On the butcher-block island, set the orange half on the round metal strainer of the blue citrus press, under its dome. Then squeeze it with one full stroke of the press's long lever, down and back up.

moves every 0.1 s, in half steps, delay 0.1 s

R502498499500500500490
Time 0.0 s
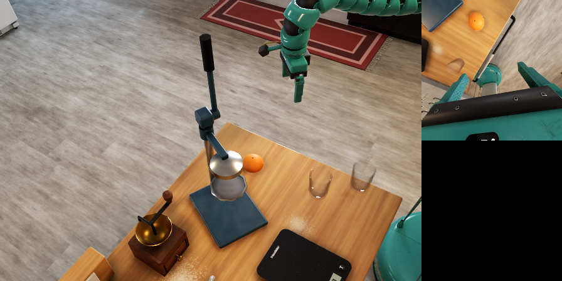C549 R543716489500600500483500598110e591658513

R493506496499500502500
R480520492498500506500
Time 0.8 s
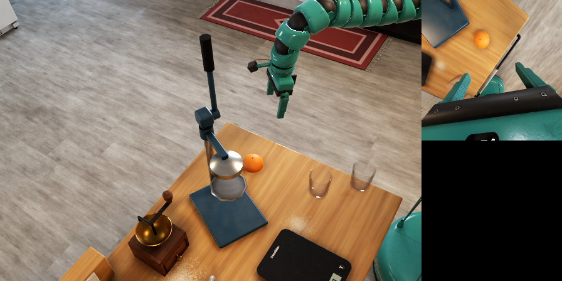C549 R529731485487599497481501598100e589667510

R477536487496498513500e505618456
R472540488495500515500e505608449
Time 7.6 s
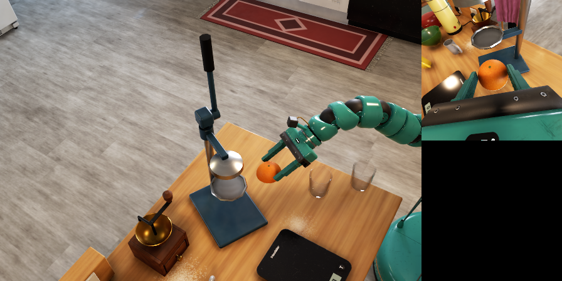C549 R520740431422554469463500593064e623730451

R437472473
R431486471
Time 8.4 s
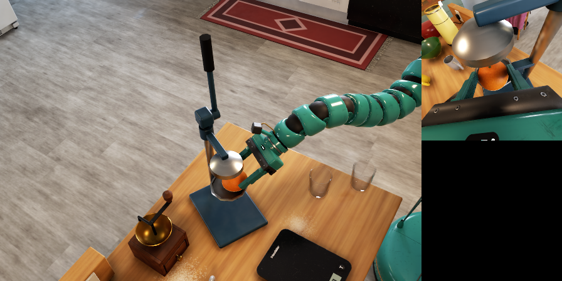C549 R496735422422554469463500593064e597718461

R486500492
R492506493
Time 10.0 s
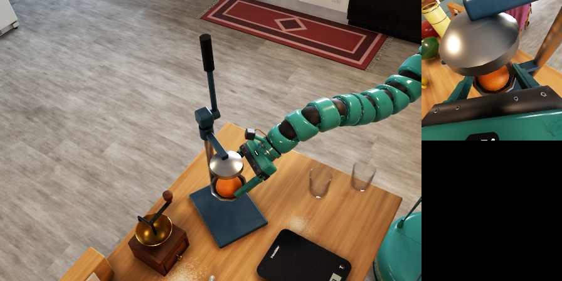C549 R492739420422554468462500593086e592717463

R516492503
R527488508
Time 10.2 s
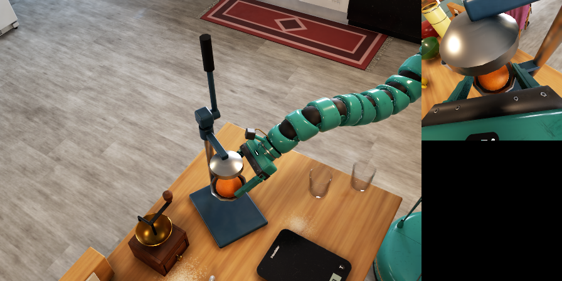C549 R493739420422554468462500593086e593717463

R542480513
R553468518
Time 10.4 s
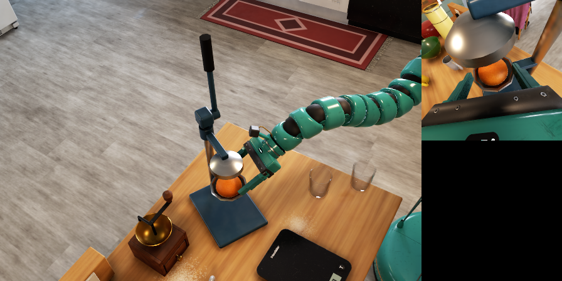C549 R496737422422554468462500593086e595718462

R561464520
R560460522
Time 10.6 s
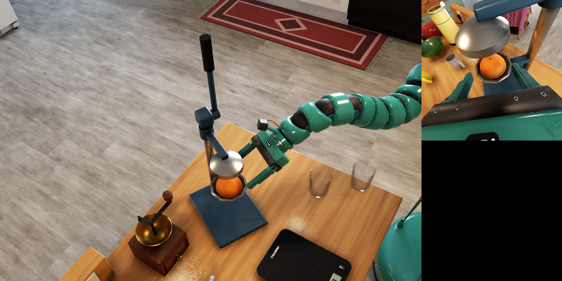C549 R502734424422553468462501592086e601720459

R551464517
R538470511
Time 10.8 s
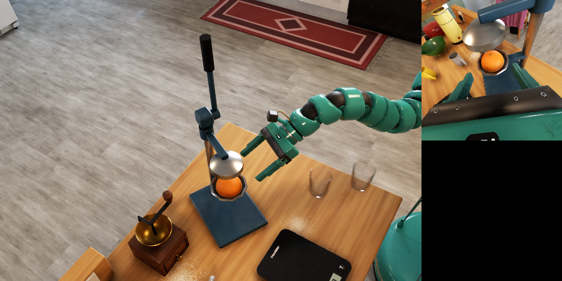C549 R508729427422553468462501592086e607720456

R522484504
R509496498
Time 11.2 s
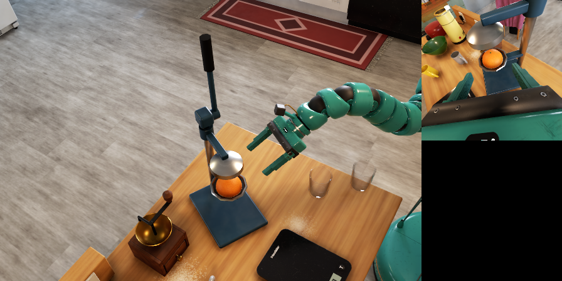C549 R512727428422554468462500593086e611719453

R503474509499498504477
R502446521495496509500
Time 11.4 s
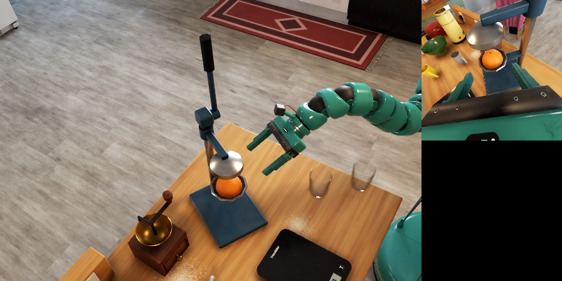C549 R512726428422553468462500592086e611719453

R497424532493494510500
R493414536492492512500
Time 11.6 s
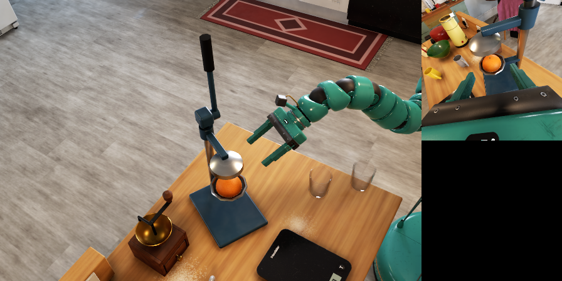C549 R512719432420549465460501592067e611717454

R489406538492490512500
R484402539492492512500
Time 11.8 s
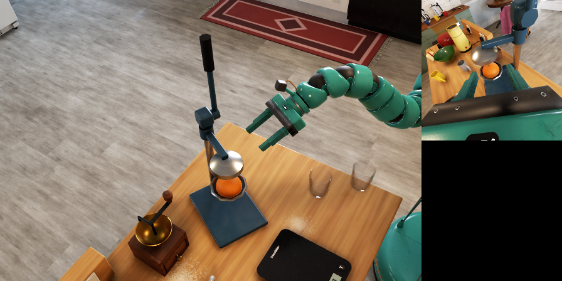C549 R511710436420545461457502590063e609714458

R480400540492492512500
R478404537493492510500
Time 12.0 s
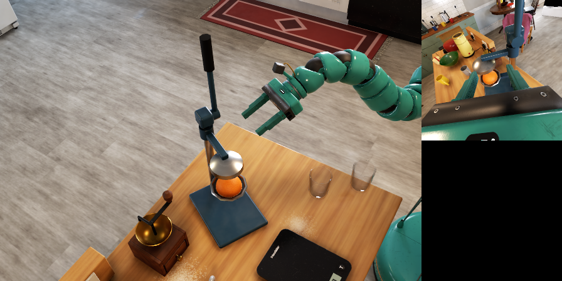C549 R508699440419540458455502589063e605709463

R476404537493492510500
R478404533492492512500
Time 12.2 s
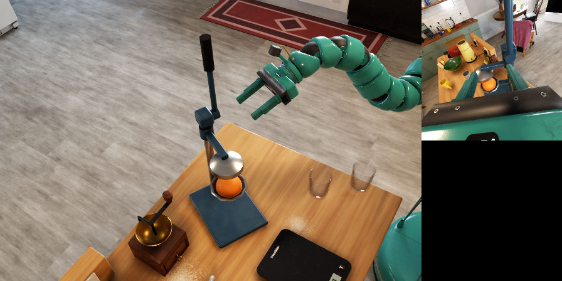C549 R505689445418536455452503588063e600704469

R476406530492492512500
R475400528492490512500
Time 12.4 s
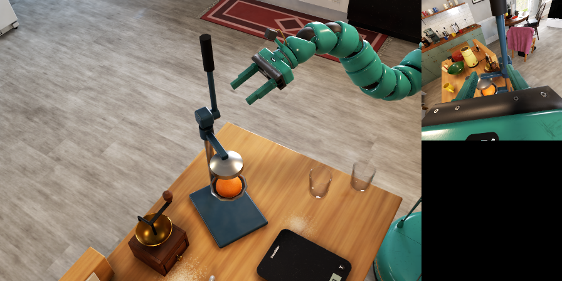C549 R502679448418531451450503586063e596699477

R472402525492490512500
R473400521492490514500
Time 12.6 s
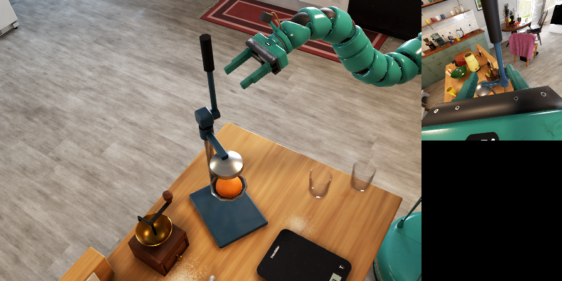C549 R499668451419526448447503585063e591693486

R475404513492490514500
R477412508490490512500
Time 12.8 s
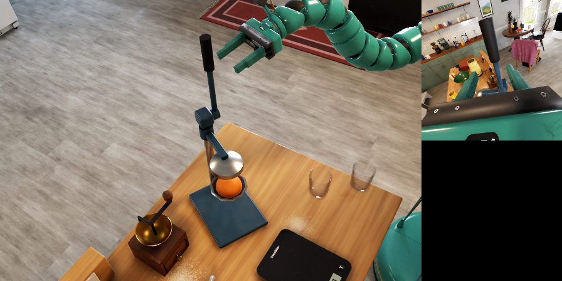C549 R495658454419521445444502583063e587685496

R483428501490492512500
R490452497493496508500
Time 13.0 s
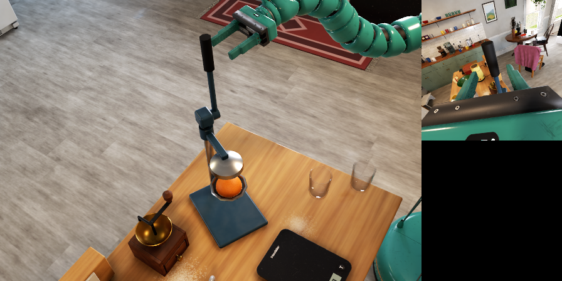C549 R493649454421516441441503581063e584678503

R497474495496498505500
R502492494
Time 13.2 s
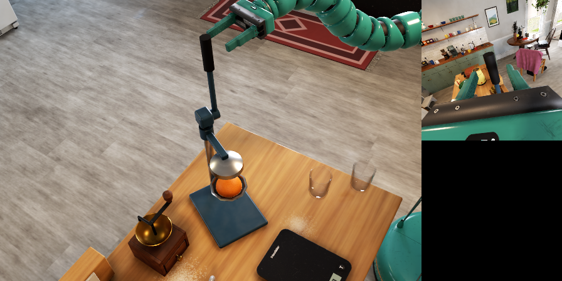C549 R492644454421513440440502580063e582674505

hold
R503498497
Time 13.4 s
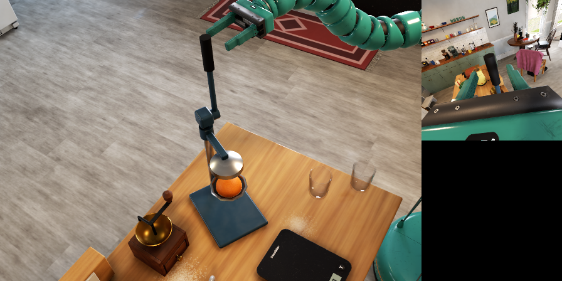C549 R492644454421512440440503580063e582673506

R501500496500500500492
R491502487
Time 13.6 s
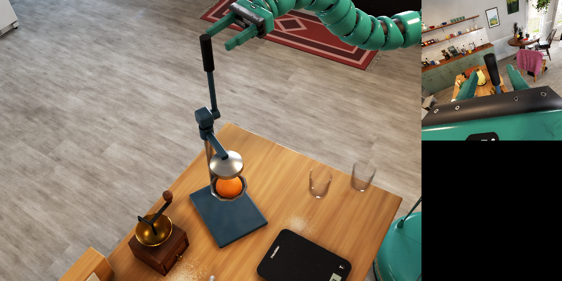C549 R491644454421512440440503580063e582673506

R482502478
R471502470
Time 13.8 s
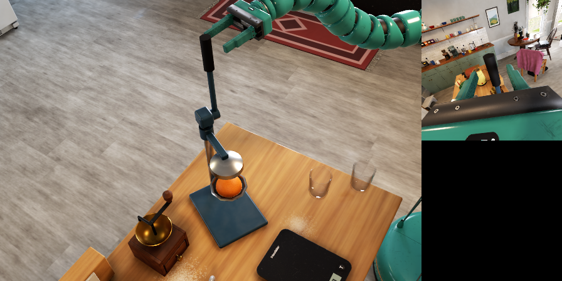C549 R490645453421512440439503579063e581673506

R466504467
R471502472
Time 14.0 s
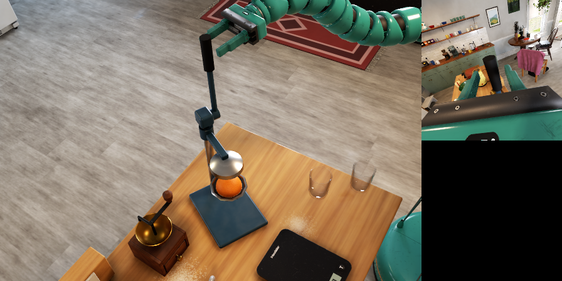C549 R486646449422512439439503579055e580670504

R481502480
R493494489
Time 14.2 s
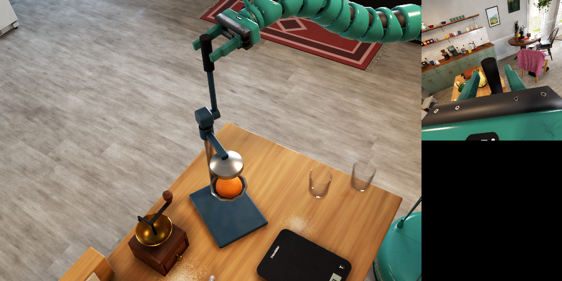C549 R482646447422512439439503579055e578667503

R499496498
hold
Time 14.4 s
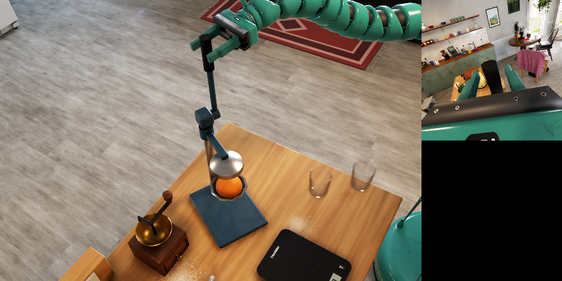C549 R482646446421512439439503579055e578666502

R502500499500500500467
hold
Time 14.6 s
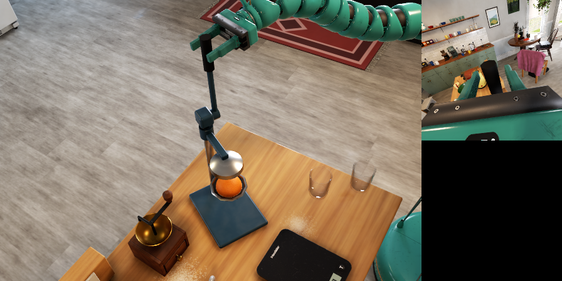C549 R481646446421512440439503580055e578666502

hold
hold
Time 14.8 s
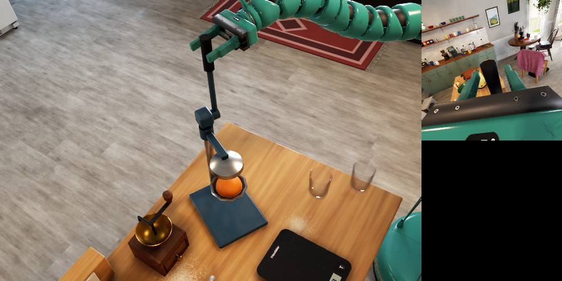C549 R481646446421512440439503579055e577666502

hold
hold
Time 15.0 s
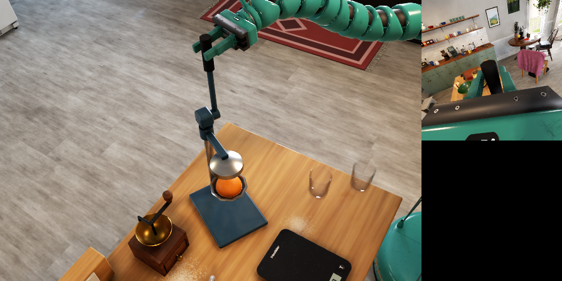C549 R481646446421512440439503580027e577666502

hold
hold
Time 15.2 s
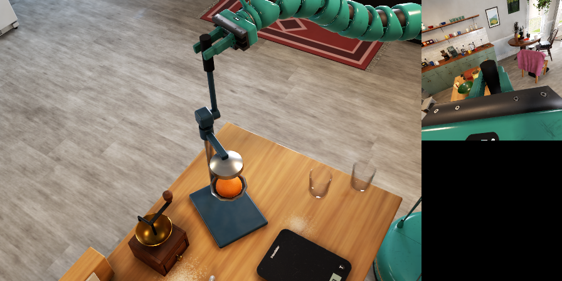C549 R481646446421512440439503580027e577666502

R505498497500500500492
hold
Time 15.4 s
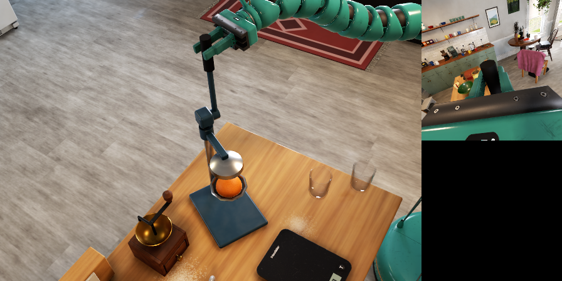C549 R481646446421512440439503580027e577666502

hold
hold
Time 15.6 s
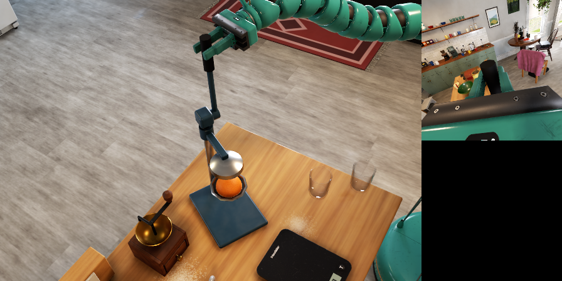C549 R481646446421512440439503580027e577666502

R515498479510500507500
R525500459521500513500
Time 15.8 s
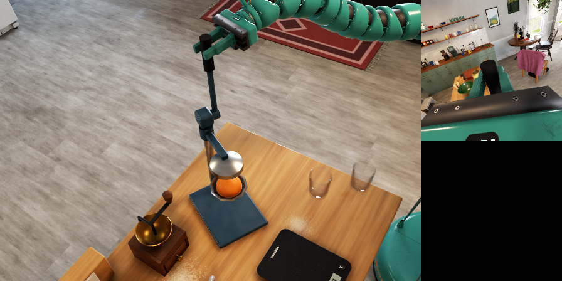C549 R481646446421512440439502580027e577666502

R531504447527500514500
R532508441531500516500
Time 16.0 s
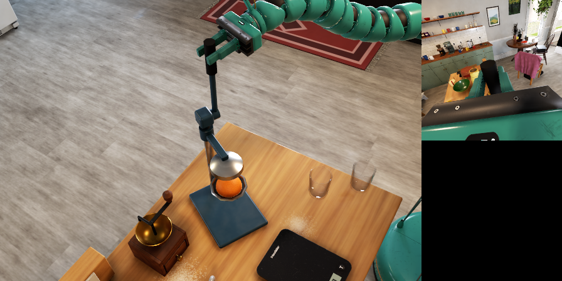C549 R484646441420514441440490579027e579666499

R535514438533498516500
R535520438533498516500
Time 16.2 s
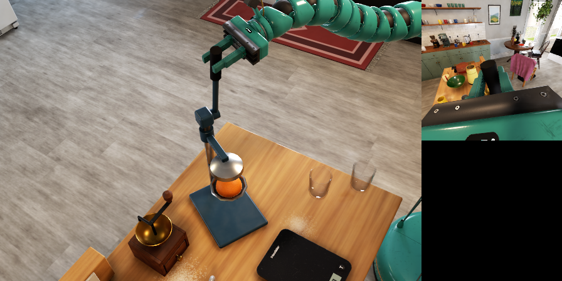C549 R487648435419516444441477578027e581665495

R533524439533498516500
R532528441533498516500
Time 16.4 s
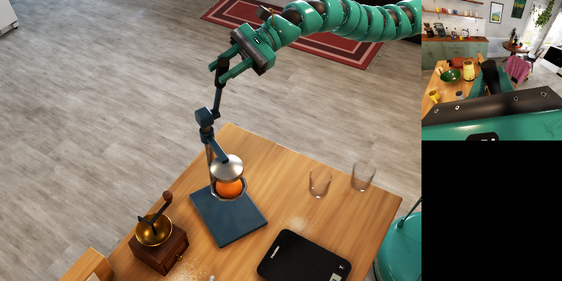C549 R491650428418517446443463574027e584664491

R531532445533498516500
R531536445533498516500
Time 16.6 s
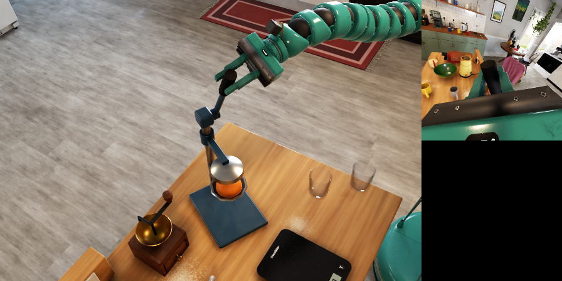C549 R494653422417518448446450568027e587663488

R528540448533498514500
R527544452533500514500
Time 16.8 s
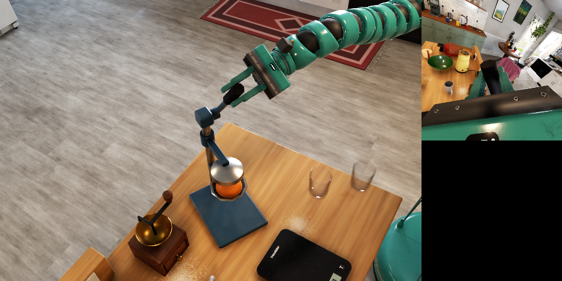C549 R496658417415519450450438561028e590662484

R525548453533500516500e515672346
R525554453534500519500e524668336
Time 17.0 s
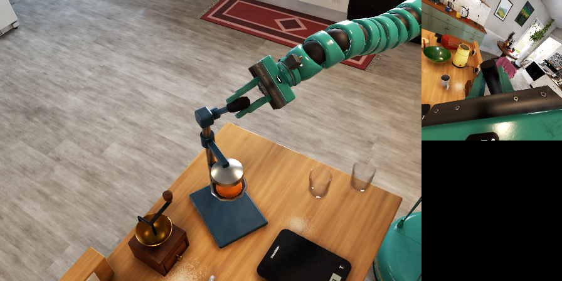C549 R499662413415522452452430554027e592667479

R528584448545502524500e541660335
R530620448557506527490e554648353
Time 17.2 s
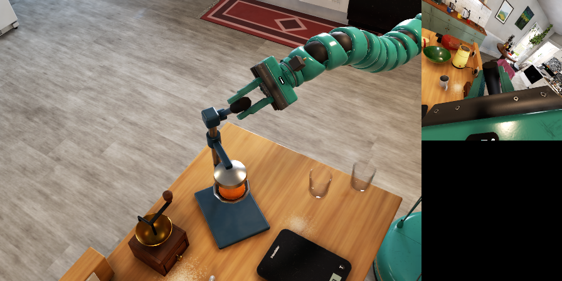C549 R500660410415519451454427550030e592676471

R525638459561508527490e560630384
R517628478556506523490
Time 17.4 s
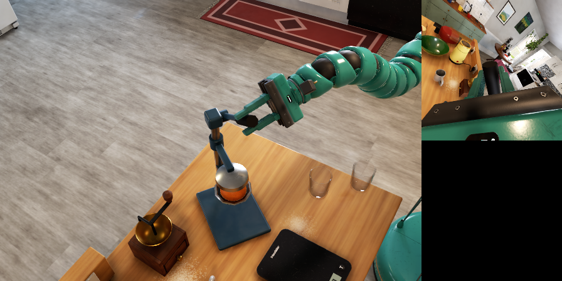C549 R503669402413520454461416537028e596687458

R505584504540504520490
R497556518531504516500
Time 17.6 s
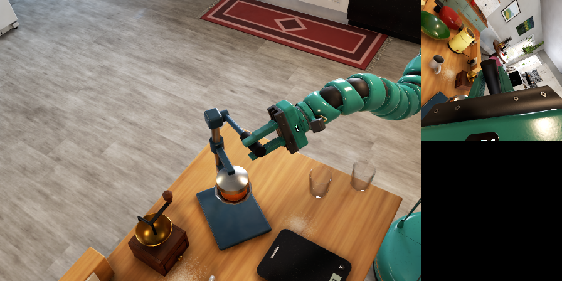C549 R505681398411520459469408522028e602698449

R494544519524504511490
R489534517518504510500
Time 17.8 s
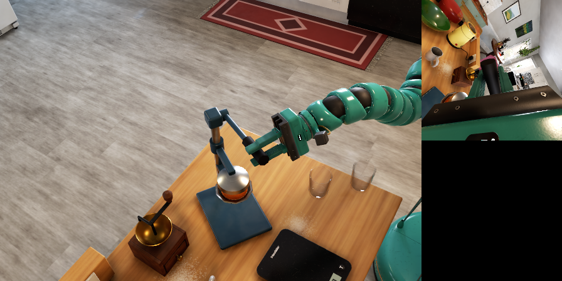C549 R507686398410519460473405514028e605702447

R487530517515504507500
R487528517513504504500
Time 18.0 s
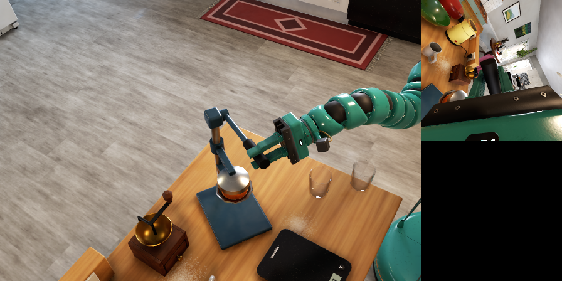C549 R507688398410519462476403510028e607705446

R487526517511504503500
R487528517513502504500
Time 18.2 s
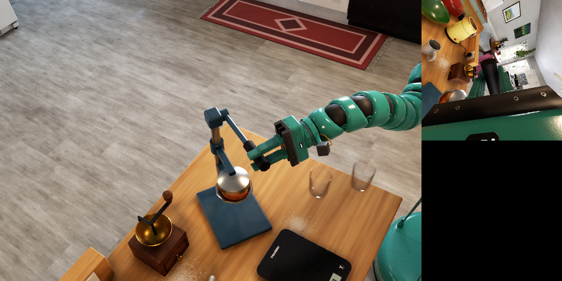C549 R507689398409518463478403507028e607706445

R487532517513502504500
R487536517512502502500
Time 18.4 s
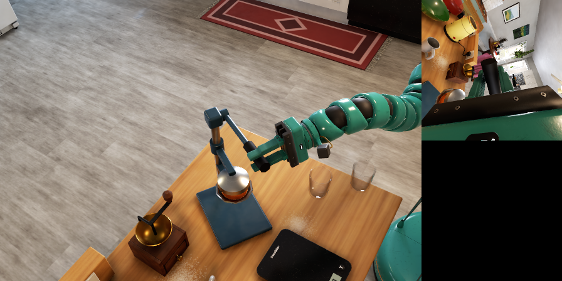C549 R507690398409517463480402505028e608707445

hold
hold
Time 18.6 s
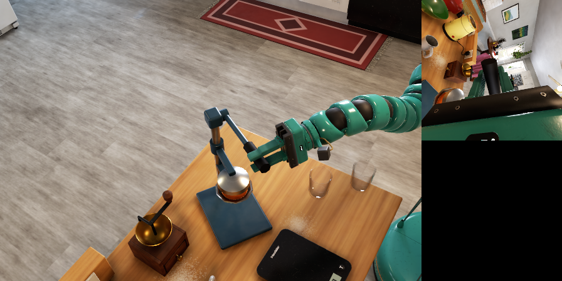C549 R507690398408516463482402503029e608708444

hold
R486516519498504491500
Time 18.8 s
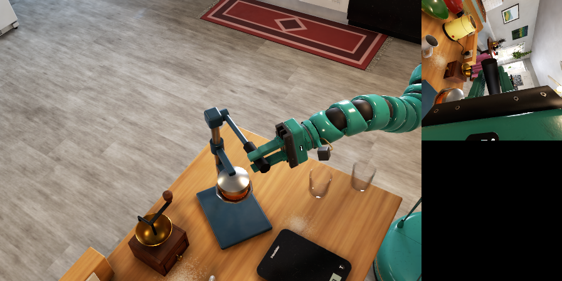C549 R507690398408516463482402503029e608708444

R485496521489502486500
R484474525482502484500
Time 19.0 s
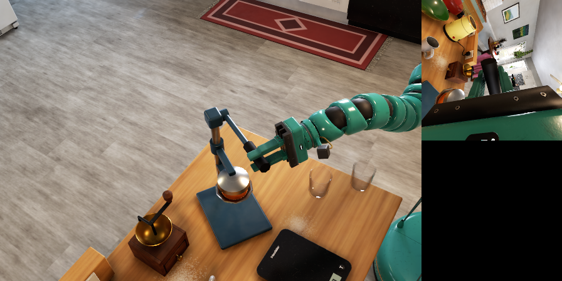C549 R507689398409517463479402506028e607707445

R481452530475502484500
R480442534472502483500
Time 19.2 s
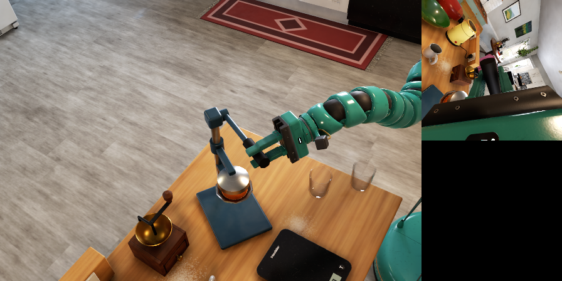C549 R506685399410519461473405515027e606704446

R476442537474502484500
R475446541474502484500
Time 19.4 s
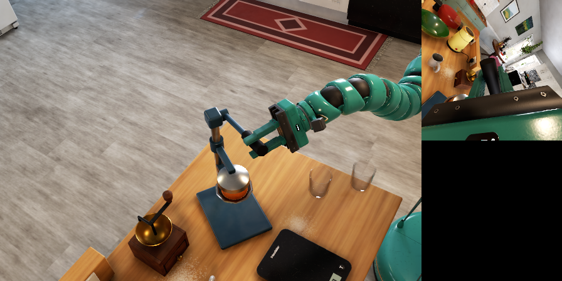C549 R505678401411520458467410527028e603699448

R473450540474502484500
R470450543474502484500
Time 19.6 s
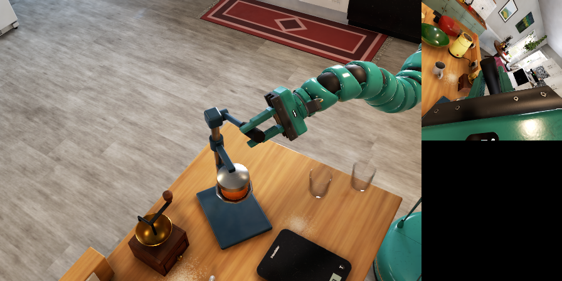C549 R504672404413521456461416537028e600695452

R467452547473502486500
R467456547473502486500
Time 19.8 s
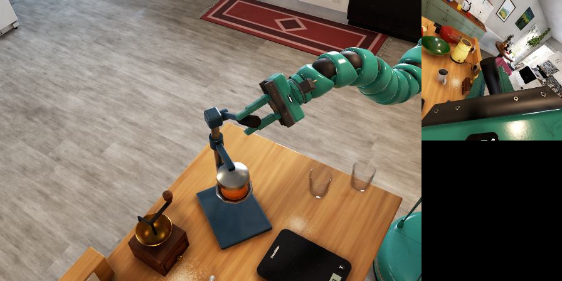C549 R503667407414521454457422545028e596690456

R467458548474502484500
R466462550475500484500
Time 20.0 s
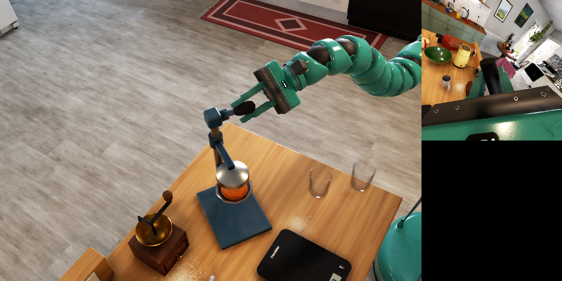C549 R500661412415520452452433557028e592686461

R466466550475500486500
R465468554473500486500
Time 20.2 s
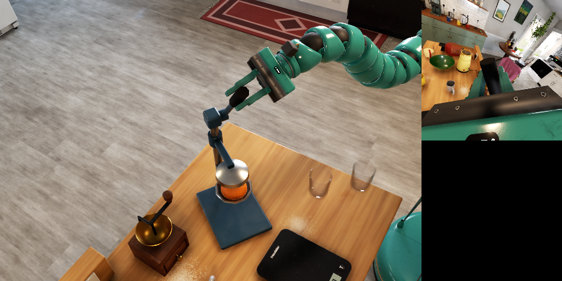C549 R498656417416520449448443564028e588682466

R465472554474500484500
R465474554475500486500
